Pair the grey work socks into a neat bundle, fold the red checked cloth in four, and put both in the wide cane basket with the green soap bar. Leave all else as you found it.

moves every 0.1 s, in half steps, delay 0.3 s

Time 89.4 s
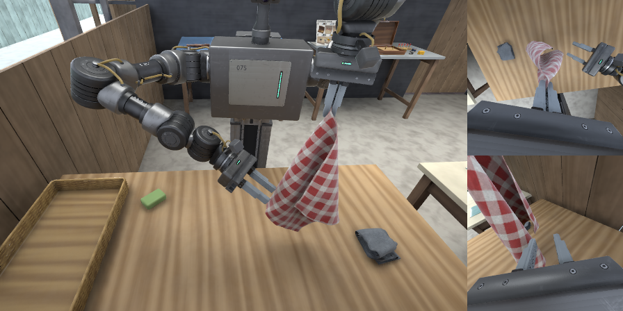C538 R530613354581542459455500411034e416557393 L556561367500600500404500528002e597493418

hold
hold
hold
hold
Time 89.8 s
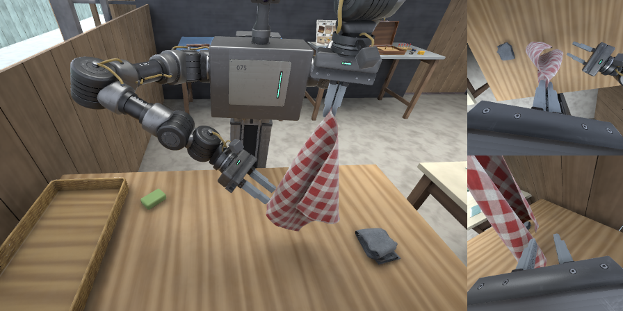C538 R530613354581542459455500411034e416557393 L556561367500600500404500528002e597493418

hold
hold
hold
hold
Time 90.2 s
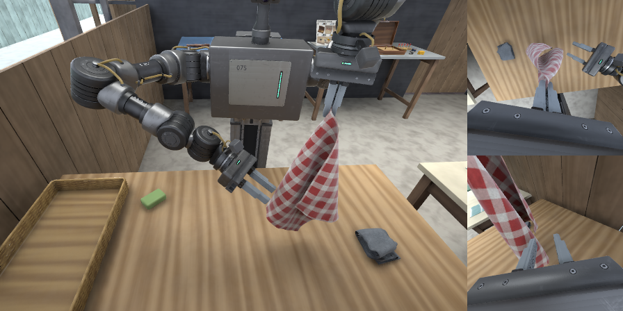C538 R530613354581542459455500411034e416557393 L556561367500600500404500528002e597493418

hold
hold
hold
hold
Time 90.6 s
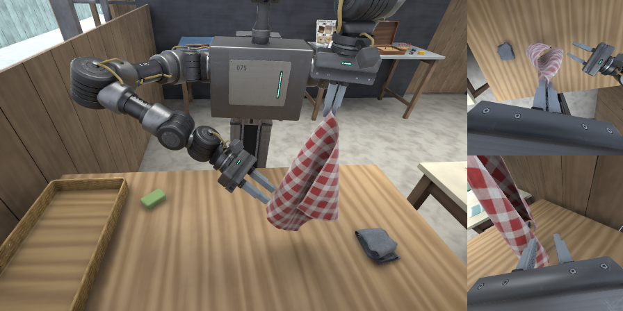C538 R530613354581542459455500411034e416557393 L556561367500600500404500528002e597493418

R511500490499482502500e512494495
R521502483499466502500e519494490
R535504476500462500500
R543510478501468498500
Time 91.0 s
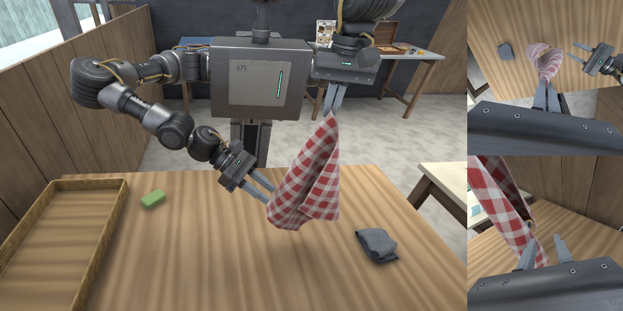C538 R530613354582543462458500409034e417557393 L556561367500600500404500528002e597493418

R550512484501480498500
R552512491
R549512502500498500500
R543514509
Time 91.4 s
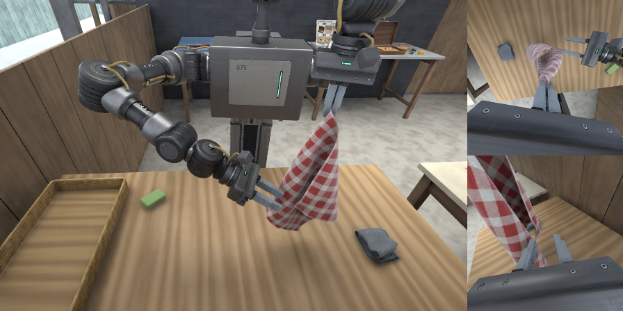C538 R538614349589542481479500402034e425559389 L556561366500600500404500528002e597493418

R541514509
R541516502
R538516496
R534514495500500500483
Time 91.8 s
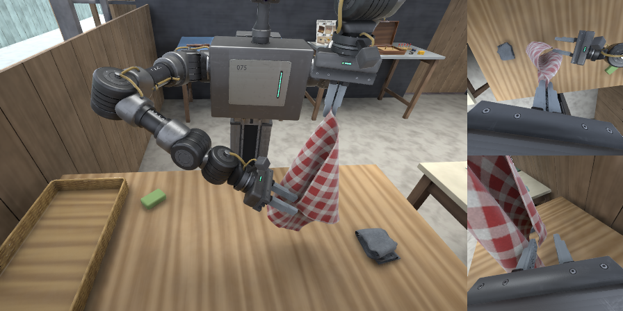C538 R548617350589542482480500402034e432562386 L556561367500600500404500528002e597493418

R523508500
R511504507500500500467e513494497
R501500511e504494499
R501498511
